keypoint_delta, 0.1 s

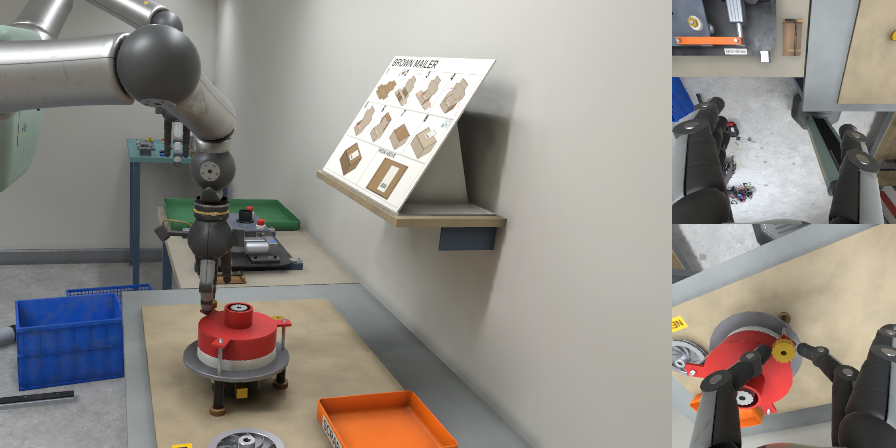R -192 417 1096, 1 100 0, -7 0 100, 30, tips 0 -25 145, 23 101 131, 0 23 147, -23 98 133. L -376 249 1629, 0 100 0, 24 0 -97, 126, tips 0 76 145, 23 -74 147, 0 -74 147, -23 -74 147. Base. Camera 572, 2 23 97, 100 -8 0

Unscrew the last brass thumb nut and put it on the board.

R501501500478499508524499491t500500500i500502498m500500500r500504496 L500500500500500499500500499 B500500500
